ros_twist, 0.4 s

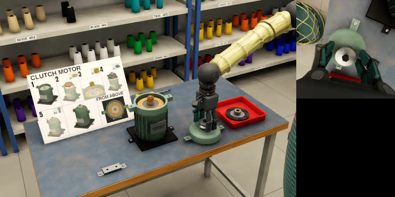R 588 -154 67, 0 0 -100, 94 -34 0, 72. Base. Camera -16 837 882, 59 -63 -52, -74 -67 -3

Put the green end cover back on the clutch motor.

twist: {linear: {x: -0.001, y: -0.001, z: -0.003}, angular: {x: 0.00, y: 0.00, z: 0.00}}
gripper: {position: 0.032}
cmd_vel: {linear: {x: 0.000, y: 0.000}, angular: {z: 0.000}}
